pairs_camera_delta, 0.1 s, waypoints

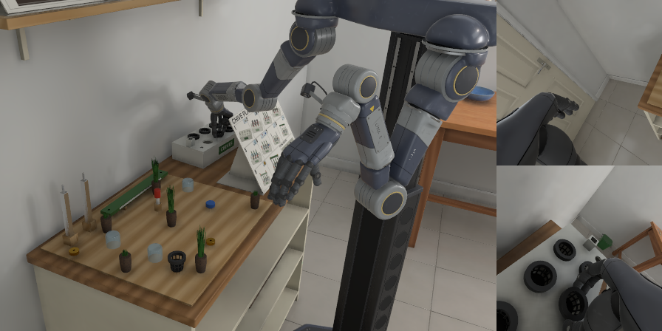R -125 -141 1931, -5 89 44, 38 -39 84, 46, tips 15 14 124, 24 75 125, 6 74 126, -10 43 56, -22 41 51. L 97 45 929, -5 89 45, 81 -23 54, 96, tips 15 12 123, 21 -106 124, 4 -106 125, -13 -107 122, -28 -104 102. Base. Camera 835, 5 -89 -45

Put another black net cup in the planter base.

R: position x=+0 y=-7 z=-4 rotation rx=+0.5 ry=-0.1 rz=+0.0 grip=+6 thumb thumb_x=+0 thumb_y=-4 thumb_z=+0 index index_x=+0 index_y=+4 index_z=+0 middle middle_x=+0 middle_y=+4 middle_z=+0 ring ring_x=+0 ring_y=+0 ring_z=+0 little little_x=+0 little_y=+0 little_z=+0 | L: position x=+1 y=+0 z=+0 rotation rx=+0.0 ry=+0.0 rz=+0.1 | base forward=+0 left=+0 turn_left=+0.0
